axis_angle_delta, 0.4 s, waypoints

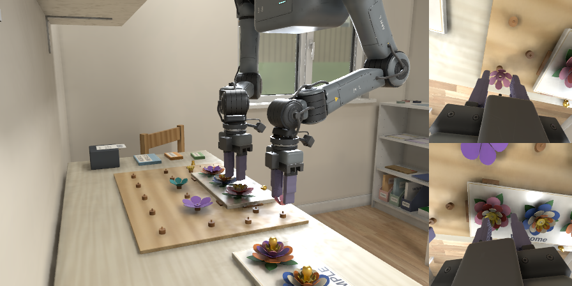R 251 92 81, 0 0 -100, 31 -95 0, 38. L 195 265 67, 0 0 -100, 7 -100 0, 41. Base. Camera 657 1014 381, -34 -92 -20, -94 35 -1

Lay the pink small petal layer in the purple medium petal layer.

right position: 4.5 -10.7 0.3; rotation: -0.11 0.01 -0.99 2.9
left position: 1.1 -8.2 1.9; rotation: -0.09 0.14 -0.99 0.5; gripper: 4.0
base: 0.0 0.0 0.0
